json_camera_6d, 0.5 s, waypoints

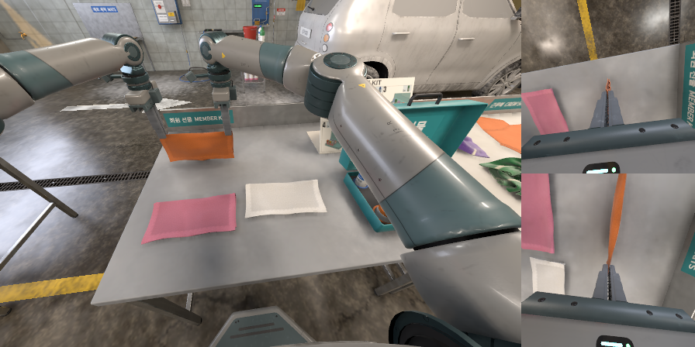R -124 -161 660, 0 70 71, -10 -71 70, 3. L -365 -146 645, 0 70 71, -10 -71 70, 3. Base. Head -7 45. Camera 1350, 0 -71 -71
{"right": {"position": [-0.124, -0.161, 0.660], "rotation": [-0.995, 0.068, -0.071, -0.098, -0.707, 0.700], "gripper": 0.003}, "left": {"position": [-0.365, -0.146, 0.645], "rotation": [-0.995, 0.065, -0.070, -0.095, -0.709, 0.698], "gripper": 0.003}, "base": [0.000, 0.000, 0.000], "head": [-0.120, 0.781]}

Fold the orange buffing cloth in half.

{"right": {"position": [-0.121, -0.130, 0.660], "rotation": [-0.995, 0.066, -0.074, -0.098, -0.738, 0.668], "gripper": 0.004}, "left": {"position": [-0.362, -0.114, 0.644], "rotation": [-0.995, 0.068, -0.067, -0.095, -0.739, 0.667], "gripper": 0.004}, "base": [0.000, 0.000, 0.000], "head": [-0.120, 0.781]}
